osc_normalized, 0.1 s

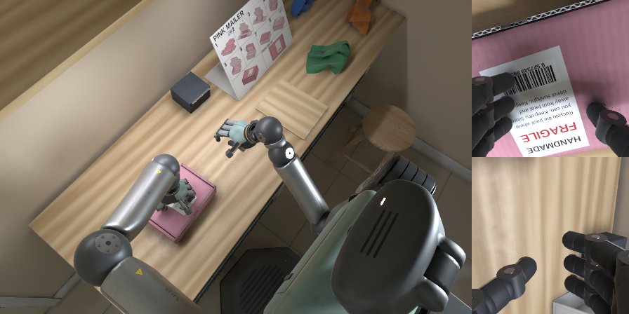R 530 -209 1007, 55 8 -83, 82 11 56, 24, tips 0 -22 145, 23 20 147, 0 20 147, -23 20 146. L 533 46 910, 0 -1 -100, 22 97 0, 65, tips 0 43 145, 23 -40 147, 0 -40 146, -23 -43 147. Base. Camera 214 185 1999, 23 -33 -91, -75 -66 5

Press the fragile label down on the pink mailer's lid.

[0.000, 0.000, 0.000, 0.000, 0.000, 0.000, 0.62, 0.000, 0.000, 0.000, 0.000, 0.000, 0.000, 0.000, 0.000, 0.000, 0.000, 0.000, 0.000, 0.004, 0.004, 0.031, -0.002, 0.004, 0.017, 0.15, 0.000, -0.021, 0.000, 0.000, 0.000, 0.000, 0.000, 0.000, 0.000, 0.000, 0.032, 0.000, 0.000, 0.000, 0.000]
